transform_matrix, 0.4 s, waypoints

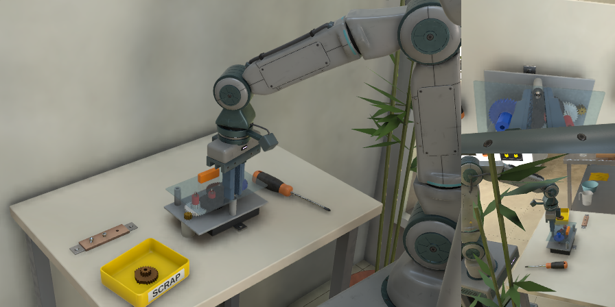R 389 226 947, 0 0 -100, -22 98 0, 15. Camera -422 875 1617, 68 -54 -49, -61 -79 2
matrix: -0.976 -0.220 -0.005 0.389 -0.220 0.976 0.001 0.226 0.005 0.002 -1.000 0.947; gripper: 0.015

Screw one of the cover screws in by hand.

matrix: -0.977 -0.215 -0.003 0.389 -0.215 0.977 0.001 0.225 0.002 0.002 -1.000 0.948; gripper: 0.000
